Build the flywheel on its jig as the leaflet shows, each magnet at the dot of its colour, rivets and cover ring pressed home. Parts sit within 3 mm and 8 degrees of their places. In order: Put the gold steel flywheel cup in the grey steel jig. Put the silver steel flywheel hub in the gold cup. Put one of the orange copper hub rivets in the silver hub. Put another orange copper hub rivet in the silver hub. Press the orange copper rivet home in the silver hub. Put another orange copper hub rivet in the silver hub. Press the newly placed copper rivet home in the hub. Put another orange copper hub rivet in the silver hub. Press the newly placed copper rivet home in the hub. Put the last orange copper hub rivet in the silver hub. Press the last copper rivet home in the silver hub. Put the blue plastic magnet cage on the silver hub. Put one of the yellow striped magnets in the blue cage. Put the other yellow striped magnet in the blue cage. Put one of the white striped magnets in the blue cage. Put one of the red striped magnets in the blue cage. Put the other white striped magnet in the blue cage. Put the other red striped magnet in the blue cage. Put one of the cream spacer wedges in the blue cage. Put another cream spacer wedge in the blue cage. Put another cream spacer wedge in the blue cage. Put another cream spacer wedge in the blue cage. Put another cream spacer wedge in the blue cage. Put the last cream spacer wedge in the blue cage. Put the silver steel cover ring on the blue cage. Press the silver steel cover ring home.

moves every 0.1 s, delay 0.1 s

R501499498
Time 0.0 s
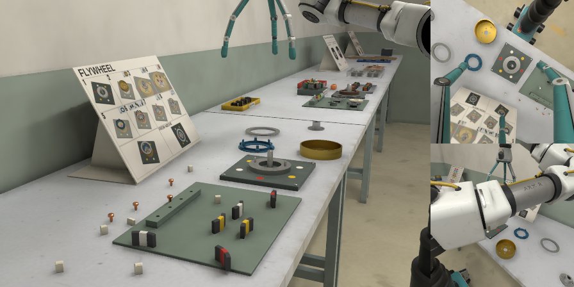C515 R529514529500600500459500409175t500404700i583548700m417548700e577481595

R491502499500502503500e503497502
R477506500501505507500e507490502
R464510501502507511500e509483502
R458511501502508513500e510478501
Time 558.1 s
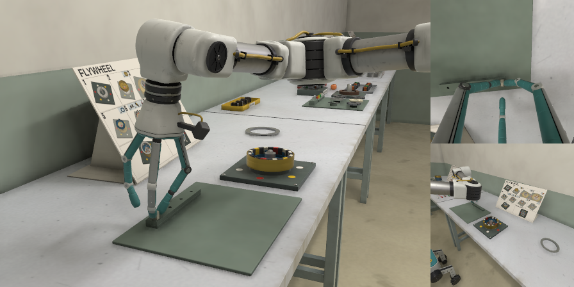C515 R472577439489599507413494451028t500489700i509505699m466520699e551515491

Rt500501500
hold
Ri499498500
hold
hold
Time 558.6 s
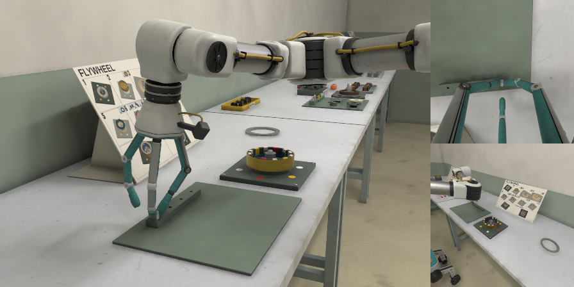C515 R472577439489599507413494451028t500489700i508505700m466520699e551515491

R501498499t500501501i499498500
R501497499
R501495499
R500494499
R500491499
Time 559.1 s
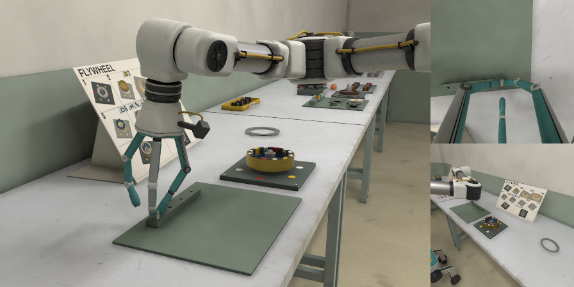C515 R472576439489599507413494451028t500489701i509505700m466520699e551515491

R500488499
R501485499
R501484498
R501484498
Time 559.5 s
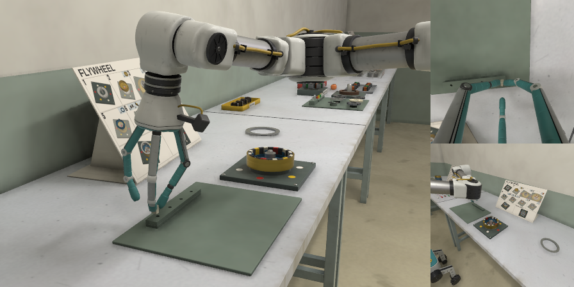C515 R472573439489599507413494451028t500489701i509505700m466520699e551514491

R500486499
R501490499
R501494499e501495501
hold
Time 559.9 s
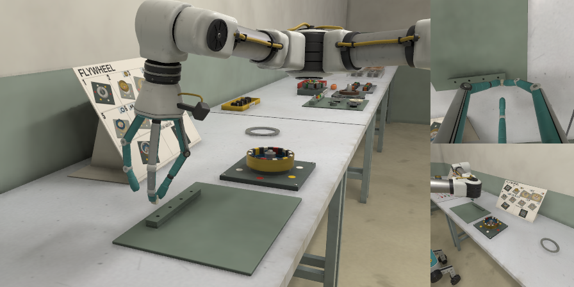C515 R472569439489599507413494451028t500489701i509505700m466520699e551511491

hold
hold
hold
hold
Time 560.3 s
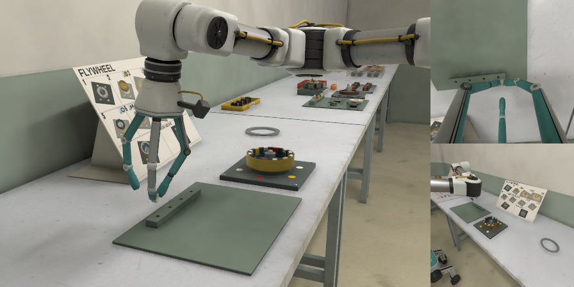C515 R472568439489599507413494451028t500489701i509505700m466520699e551510491

R507491507500501500500
R513484516500503500500
R519483526500504500500
R523490530500505499500
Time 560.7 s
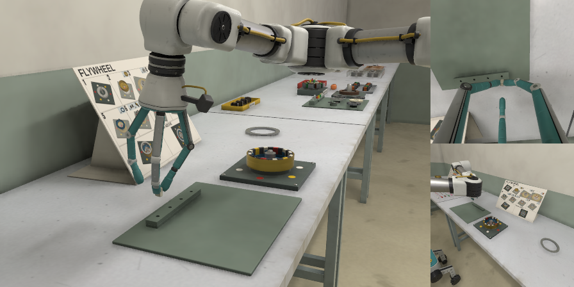C515 R475565442489599507412494453028t500489701i509505700m466520699e552510493

R525496533501506499500
R527499535501506499500
R528499537501507499500
R530499539501507498500e537498522
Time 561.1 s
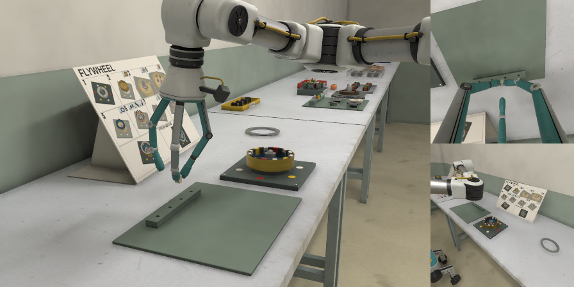C515 R483564454490599508409494458028t500489701i509505700m466520699e562509500

R530499540501507498500
R531499541501507498500
R532500541501508499500
R532499542501508499500
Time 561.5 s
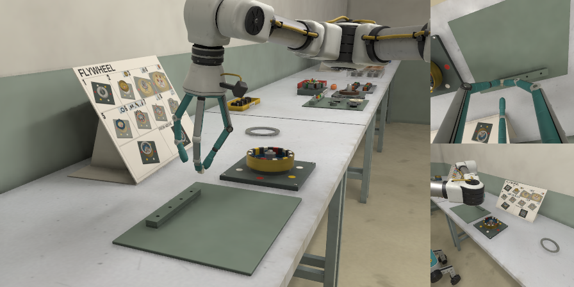C515 R493564468492599510406496466028t500489701i509505700m466520699e574508508

R533499542501508499500
R532499542501508499500
R532499541502507499500
R531499540502507499500e541495511
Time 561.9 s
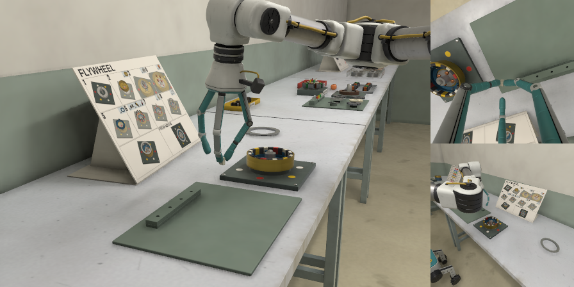C515 R504564483494599511403497475028t500489701i509505700m466520699e589508513

R530499538502507499500
R529499537501507499500
R527500534501507499500
R525501532501506499500
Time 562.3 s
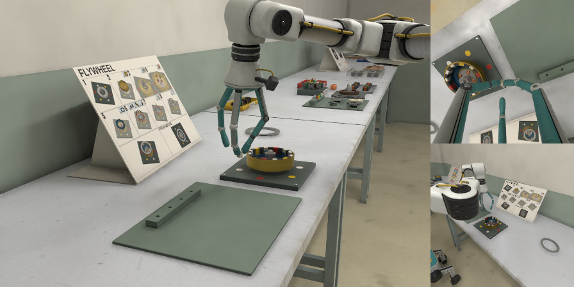C515 R513565495495599513402498482028t500489701i509505700m466520699e602507516

R522504529501505499500
R519506526501504499500
R514506518501503500500
R507505509
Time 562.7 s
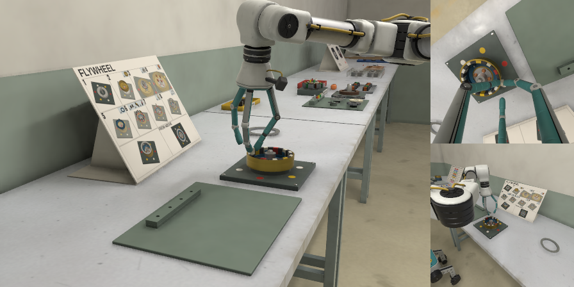C515 R521566506497599514401499488028t500489701i509505700m466520699e611507517

R502503501
hold
hold
hold
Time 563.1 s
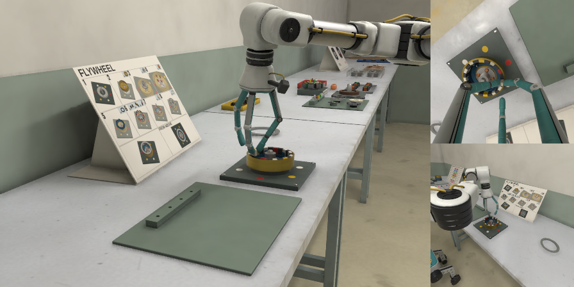C515 R523568508497599515401499490028t500489701i509505700m466520699e614507517

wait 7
R501499499
R501500499
R501501499
R500501499
R500501499
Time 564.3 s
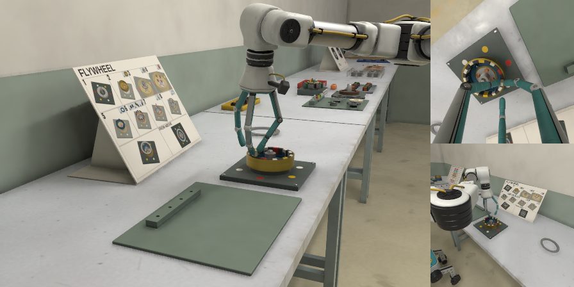C515 R523568508497599515401499490028t500489701i509505700m466520699e614507517

R500501499
R500502499
hold
R500501499
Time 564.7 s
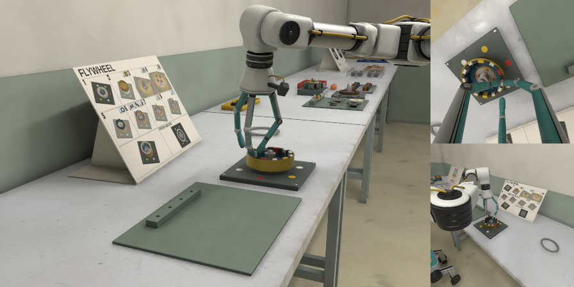C515 R523569509497599515401499490028t500489701i509504700m466520699e614507517

R501501499
hold
hold
hold
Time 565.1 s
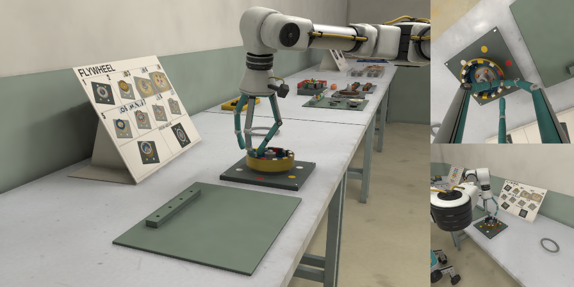C515 R523570509497599515401499490028t500489701i509504700m466520699e614508517

hold
hold
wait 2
Rt500499499i501501499
hold
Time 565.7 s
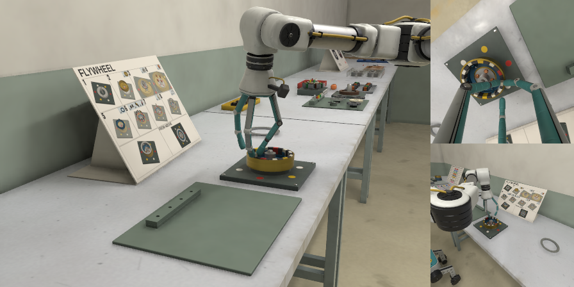C515 R523570509497599515401499490028t500489701i509504700m466520699e614508517

Ri502501499
Rt500497500i503501500
Rt500498500i503502501
hold
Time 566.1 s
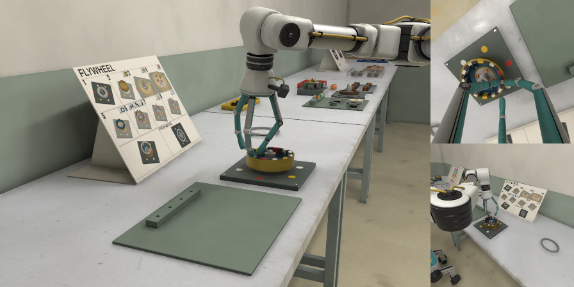C515 R523570509497599515401499490030t500488700i510505699m466520699e614508517

Rt500499499i501501500
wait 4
R500496498
R500494498
R500492498
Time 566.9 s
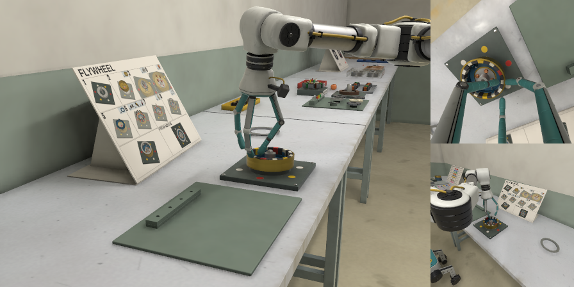C515 R523570509497599515401499490034t500485699i513507700m466520699e614508517

R500492499
R500493499
hold
hold
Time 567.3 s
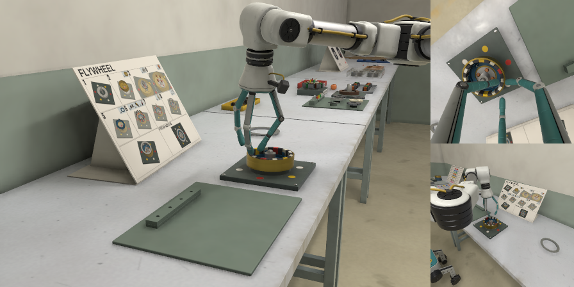C515 R523568509497599515401499490034t500485699i513507700m466520699e614507517

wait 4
R501492498
R501484499
R500478499
R500478499e499491500
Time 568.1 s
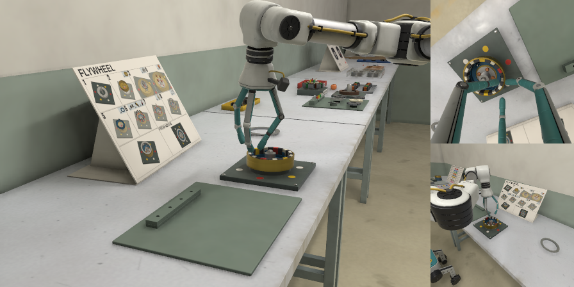C515 R523566509497599515401499490034t500485699i513507700m466520699e614507517

R500484499
hold
hold
hold
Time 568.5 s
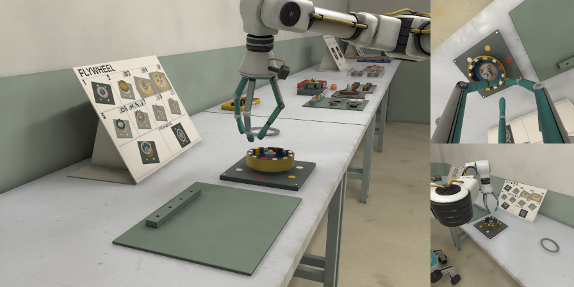C515 R523560509497599515401499490034t500485699i513507700m466520699e613504517

hold
B500495500
B500485500
B500473500
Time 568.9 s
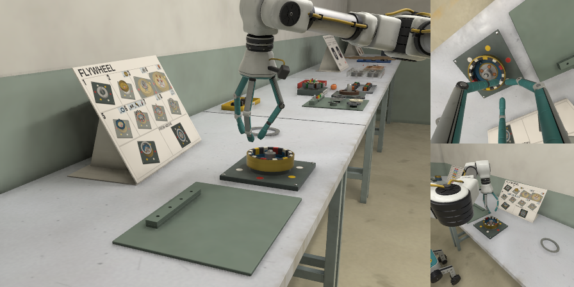C515 R522560509497599515401499490034t500485699i513507700m466520699e613504518

B500462500
B500452500
B500445501
B500440501
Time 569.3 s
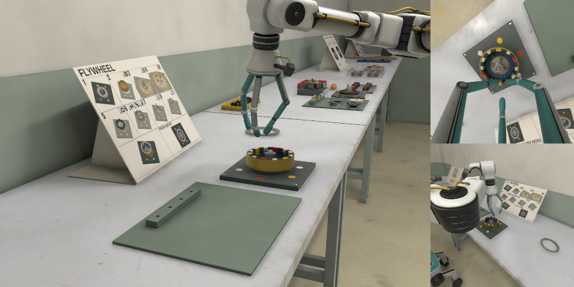C515 R527560519498599515401499490034t500485699i513507700m466520699e620504531

B500437500
B500435500
B500435500
B500437500
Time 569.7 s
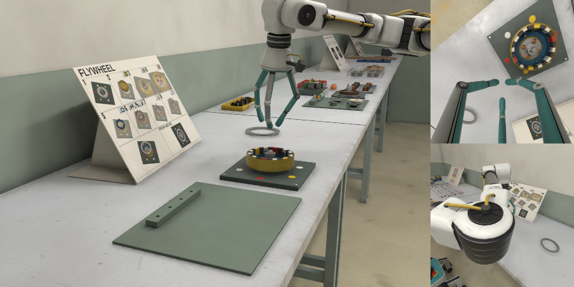C515 R539560546497599515401499490034t500485699i513507700m466520699e630504554

B500441500
B500448500
B500456500
B500466500
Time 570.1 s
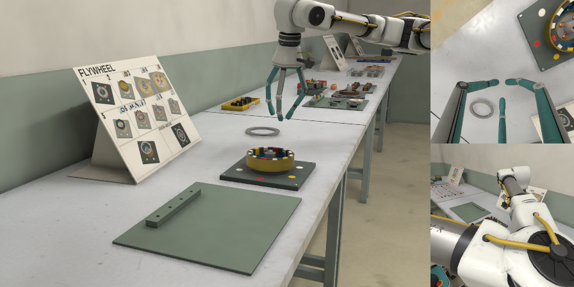C515 R549560568497599514401499490034t500485699i513507700m466520699e639504577

B500476500
B500487500
hold
hold
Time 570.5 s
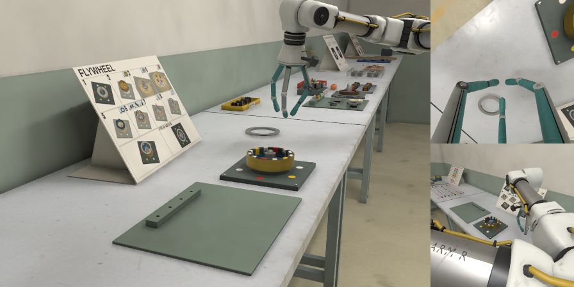C515 R553560578497599514401499489034t500485699i513507700m466520699e643504587

hold
hold
hold
hold
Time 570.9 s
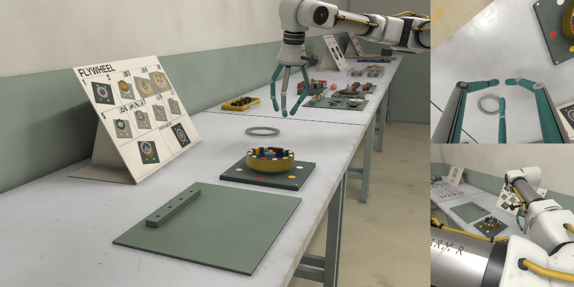C515 R553560577497599515401499489034t500485699i513507700m466520699e643504586

hold
hold
hold
R500499500t500495500i505503500m505497500
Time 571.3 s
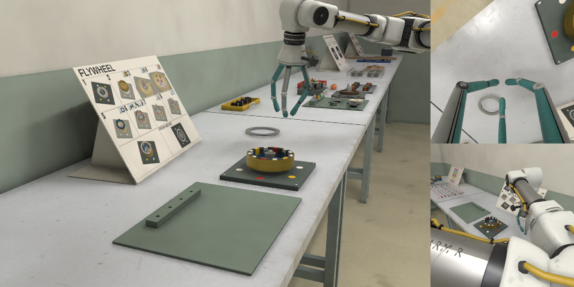C515 R553560578497599515401499490034t500485699i513507700m466520699e643504587

R499499506t500488500i511507500m510494500
R496499514499500500500t500483500i515509500m505497500
R494500522498500500500t500482500i516509500m496502500
R492501527497500499500t500483500i515509500m489506500
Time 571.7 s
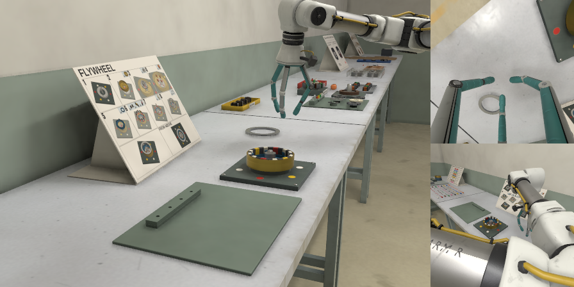C515 R552560581497599514401499490049t500470699i526515700m473516699e643504587

R491502531497500499500t500484500i515509500m486508500
R490504534497500499500t500483500i515509500m485509500
R490506536497500500500t500483500i515509500m484509500
R490508538497500500500t500483500i515509500m485509500
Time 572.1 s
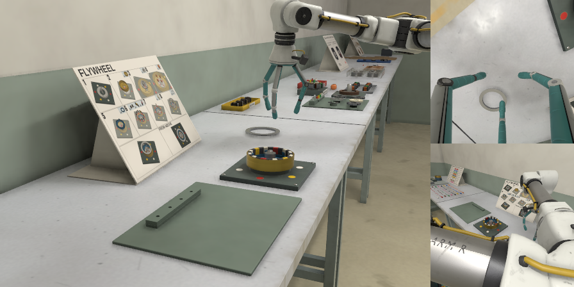C515 R549561590499599510401500490086t500450700i543525700m458525699e641505586

R490510539497500500500t500485500i514508500m486508500
R489513540497500500500
R489515539497500500500
R490516538497500500500
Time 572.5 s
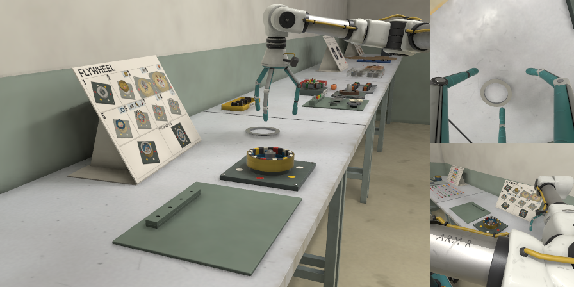C515 R546565603499600506401500490127t500430700i560535700m440535700e637506586

R490516535498500500500
R491516532498500500500
R492515528498500500500e477502496
R494514523
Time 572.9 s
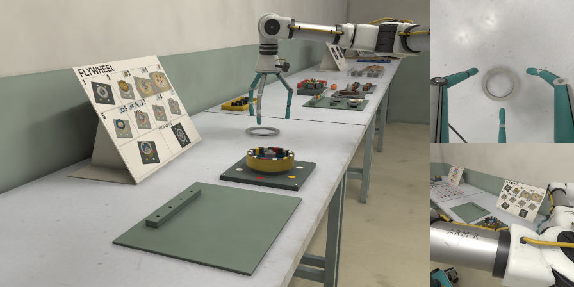C515 R542571615500600502401500489129t500429700i561536700m439535700e630508585

R496511514
R498509506501500500500
R500508500
R500507499
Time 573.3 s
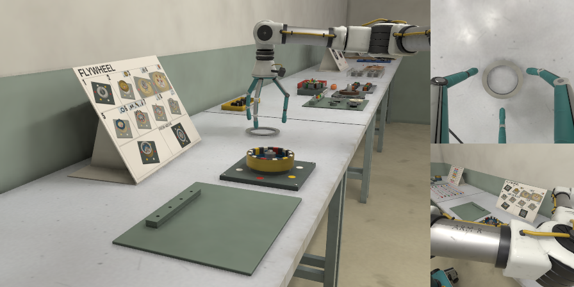C515 R540577622500600500401500489129t500429700i561536700m439535700e625508584

R500504499500500500500
hold
R501499498
hold
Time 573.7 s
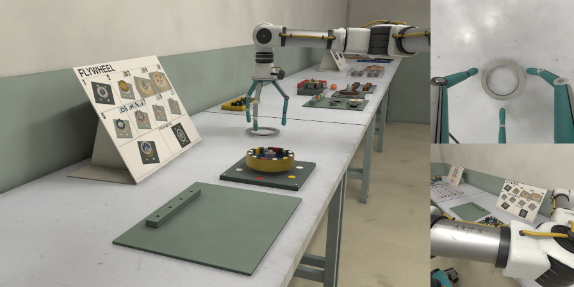C515 R540578622500600500401500489129t500429700i561536700m439535700e625509584

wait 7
R501498499
hold
hold
R501500499
R501503499
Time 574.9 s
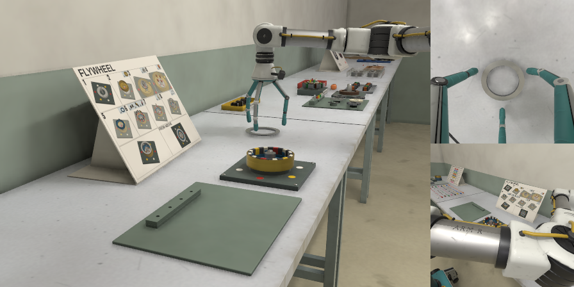C515 R540578622500600500401500489129t500429700i561536700m439535700e625509584

R501505498
R500505498
R500505497
R500505498
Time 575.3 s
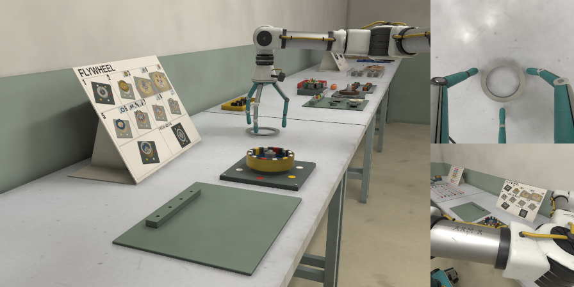C515 R540580622500600500401500489129t500429700i561536700m439535700e625510584

R501504498
R501502499
R501501498
R501501498
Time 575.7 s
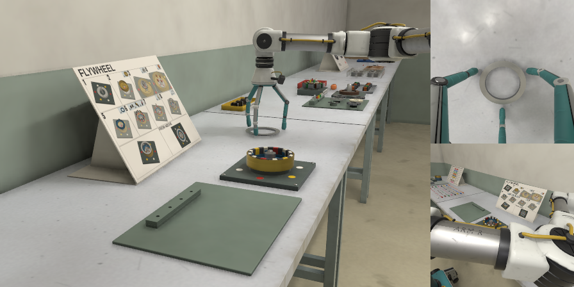C515 R540582622500600500401500489129t500429700i561536700m439535700e625511584

R500501498
R500501499
hold
hold
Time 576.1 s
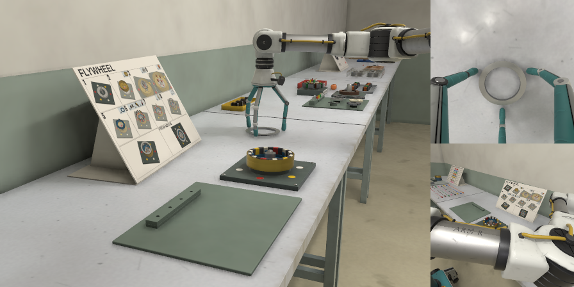C515 R540583622500600500401500489129t500429700i561536700m439535700e625511584

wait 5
R501499498
R501500498
hold
hold
hold
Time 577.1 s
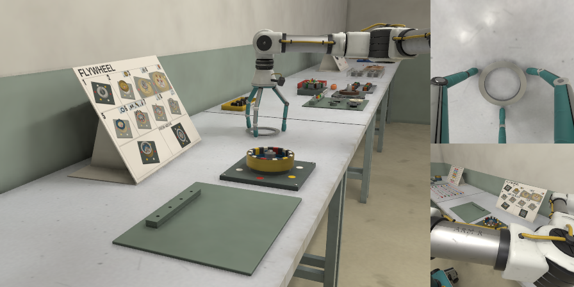C515 R540584622500600500401500489129t500429700i561536700m439535700e625511584

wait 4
Rt500505500i497498500m505497500
Rt500511500i492495500m509494500
Ri491494500m509495500
Rt500504500i495497500m506497500
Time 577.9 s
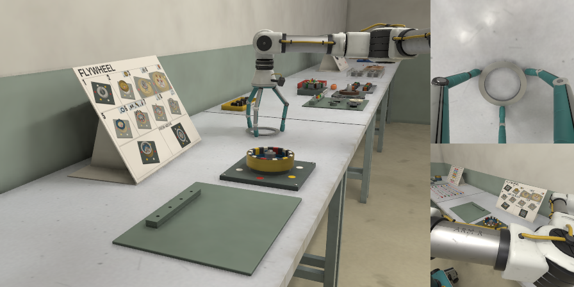C515 R540584622500600500401500489119t500435700i558533700m443533700e625511584

Rt500507500i491495500m510494500
Ri490494500m511494500
Rt500510500i488493500m512493500
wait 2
Rt500507500i491495500m509494500
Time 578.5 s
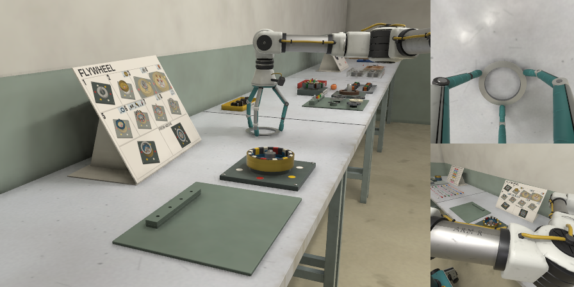C515 R540583622500600500401500489110t500440699i554531700m447530699e625511584

Rt500506500i491495500
Rt500508500i489494500m510494500
Ri492495500m508496500
Rt500503500i495497500m506498500
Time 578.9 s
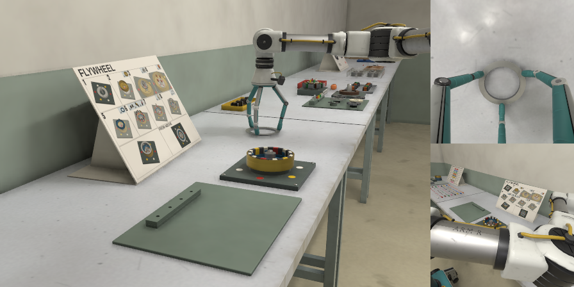C515 R540583622500600500401500489100t500445699i550528699m451527699e625511584

Rt500502500i497498500m504498500
Rt500501500i498499500m503499500
hold
Ri499500501m502499501
Rt500500501
Rt500497501i500500501m499501501
Rt500497500i501500500
R501499498t500495500i503502500m496503500
R501496498t500490500i508505500m492505500
R501495498t500488500i511506500m489507500
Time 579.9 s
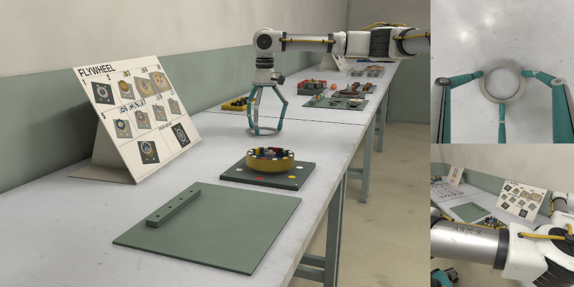C515 R540582622500600500401500490101t500443700i550528699m451528699e625511584

Rt500491500i509505500m491506500
Rm496503500
hold
hold
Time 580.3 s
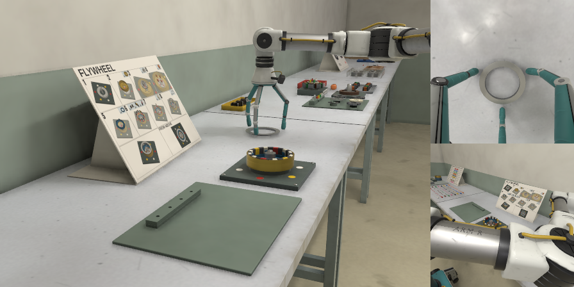C515 R540582622500600500401500489127t500430700i560535699m440535700e625511584

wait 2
R501501499
R501504499
R501505499
R501504498
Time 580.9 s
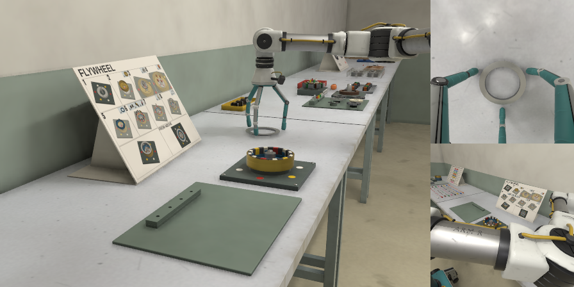C515 R540582622500600500401500489127t500430700i561535699m440535700e625511584

R501503498
R501502498
hold
hold
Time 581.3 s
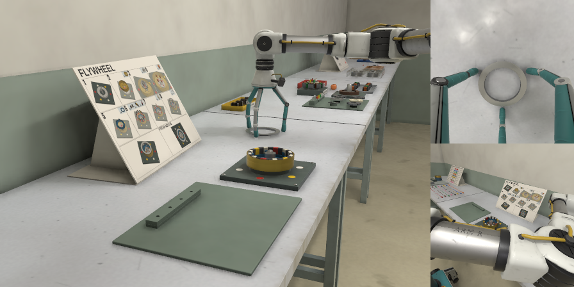C515 R540584621500600500401500489127t500430700i561535699m440535700e625511584

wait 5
Rt500504500i495497500m504497500
hold
Rt500504500i495497500
Rt500500499i498499500m501500500
Rt500505500i493496501m507496501
Rt500506500i491495501m509495501
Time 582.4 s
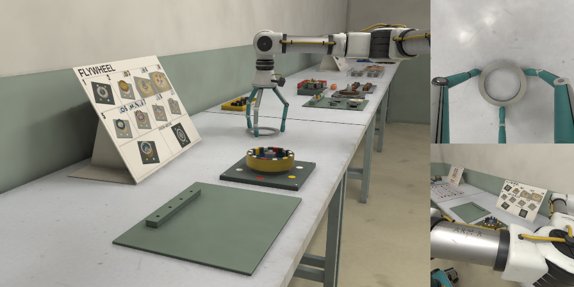C515 R540584621500600500401500489120t500434700i557533699m442533699e626512584

Rt500507501i490495501m510495501
R501500499t500503500i494497500m505497500
Rt500502500i496498500m504498500
Rt500501500
Rm503498500
Rt500501500i497498500m502498500
Rm502499500
Rt500501500i498499500m501499500
Rt500501500
Rt500501500
Rt500502500i496498500m504498500
Rt500504500i493496500m507496500
Rt500505500
Ri492496501m507496501
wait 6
R501498499
R501497499
R501495499
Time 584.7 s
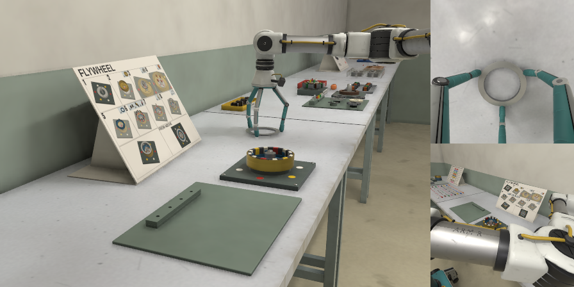C515 R540584622500600500401500489113t500438699i554531699m445532700e626512584

R500494498
R500493498
R500493498
Ri498498500m506495500
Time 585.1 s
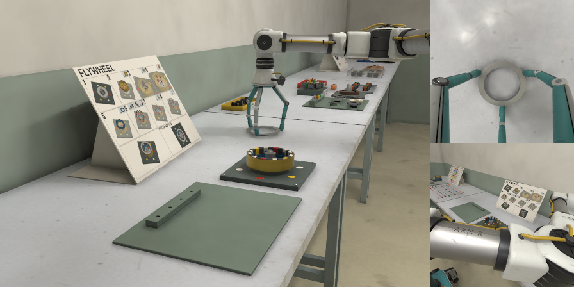C515 R540583622500600500401500489110t500438699i551530700m446532700e625511584

Rt500502500i501500500m504495500
Rt500501500i502500500m501497500
Rt500504500i499498500m501500500
Rt500502500i499500500m500501500
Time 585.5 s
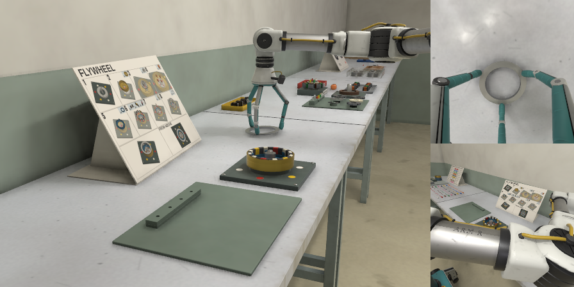C515 R540582622500600500401500489105t500439699i550529700m450527700e625511584

Rt500499500i502502500m497503500
hold
hold
hold
hold
